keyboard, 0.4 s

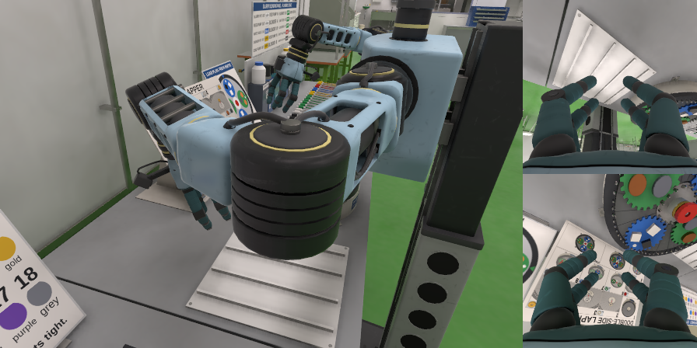R 57 284 991, -34 94 -9, 26 0 -96, 34, tips 18 -25 131, 19 25 131, -19 25 131, -19 -25 131. L -78 347 510, 33 94 10, -30 0 96, 34, tips 19 25 131, 19 -25 131, -19 -25 131, -19 25 131. Base. Camera 503, 1 47 88, 100 -3 0

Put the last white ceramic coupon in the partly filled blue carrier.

R> d50 r55 w51 e3 L> x1
